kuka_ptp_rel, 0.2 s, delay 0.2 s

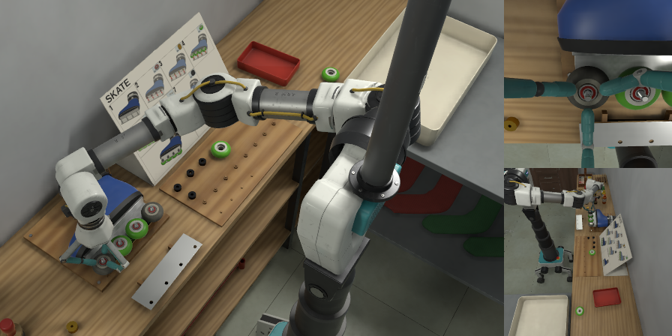R joints 75 -8 -95 56 -101 79 6, 499 212 62, 0 0 -100, -51 -86 0, 30, tips 0 -22 167, 19 11 167, -18 10 168. Torso joints 445. Base. Camera -178 689 1487, 30 -52 -80, -84 -55 4

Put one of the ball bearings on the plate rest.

PTP_REL {A1 -0.07, A2 -0.11, A3 -0.02, A4 -0.20, A5 -0.02, A6 -0.05, A7 -0.07}
GRIP(28.6)
SET_thumb({thumb_x 0.0, thumb_y 1.6, thumb_z -0.1})
SET_index({index_x -1.0, index_y -0.4, index_z 0.0})
SET_middle({middle_x 1.6, middle_y -0.5, middle_z -0.1})
